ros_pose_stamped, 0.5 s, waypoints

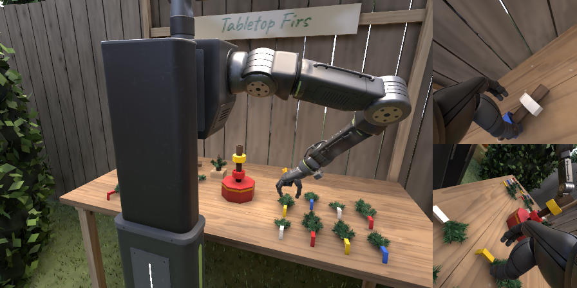R 311 -302 90, 7 0 -100, 2 100 0, 45, tips 13 10 105, 20 68 106, 6 69 105, -8 34 55, -18 33 50. L 586 285 114, 0 0 -100, -98 -19 0, 54, tips 12 -6 104, 20 -72 105, 5 -73 105, -8 -33 55, -17 -33 50. Base. Camera -557 -318 541, 90 33 -29, 34 -94 0
right_pose: {position: {x: 0.3115, y: -0.3023, z: 0.0900}, orientation: {x: 0.010, y: 0.999, z: -0.001, w: 0.036}}
right_gripper: {position: 0.0453}
right_thumb: {thumb_x: 0.0128, thumb_y: 0.0102, thumb_z: 0.1046}
right_index: {index_x: 0.0203, index_y: 0.0677, index_z: 0.1056}
right_middle: {middle_x: 0.0056, middle_y: 0.0685, middle_z: 0.1054}
right_ring: {ring_x: -0.0080, ring_y: 0.0341, ring_z: 0.0550}
right_little: {little_x: -0.0181, little_y: 0.0326, little_z: 0.0501}
left_pose: {position: {x: 0.5857, y: 0.2847, z: 0.1137}, orientation: {x: 0.772, y: -0.636, z: 0.001, w: 0.000}}
left_gripper: {position: 0.0542}
left_thumb: {thumb_x: 0.0123, thumb_y: -0.0059, thumb_z: 0.1044}
left_index: {index_x: 0.0203, index_y: -0.0723, index_z: 0.1050}
left_middle: {middle_x: 0.0048, middle_y: -0.0729, middle_z: 0.1050}
left_ring: {ring_x: -0.0079, ring_y: -0.0333, ring_z: 0.0553}
left_little: {little_x: -0.0174, little_y: -0.0326, little_z: 0.0499}
base: {forward: 0.0000, left: 0.0000, turn_left: 0.000}

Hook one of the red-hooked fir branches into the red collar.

right_pose: {position: {x: 0.3115, y: -0.3022, z: 0.0900}, orientation: {x: 0.010, y: 0.999, z: -0.001, w: 0.035}}
right_gripper: {position: 0.0458}
right_index: {index_x: 0.0203, index_y: 0.0678, index_z: 0.1056}
right_ring: {ring_x: -0.0080, ring_y: 0.0341, ring_z: 0.0551}
right_little: {little_x: -0.0180, little_y: 0.0326, little_z: 0.0502}
left_pose: {position: {x: 0.5962, y: 0.2942, z: 0.0919}, orientation: {x: 0.813, y: -0.583, z: 0.001, w: -0.003}}
left_gripper: {position: 0.0537}
left_thumb: {thumb_x: 0.0124, thumb_y: -0.0053, thumb_z: 0.1042}
left_index: {index_x: 0.0203, index_y: -0.0720, index_z: 0.1052}
left_middle: {middle_x: 0.0048, middle_y: -0.0731, middle_z: 0.1050}
left_ring: {ring_x: -0.0079, ring_y: -0.0333, ring_z: 0.0550}
left_little: {little_x: -0.0177, little_y: -0.0331, little_z: 0.0493}
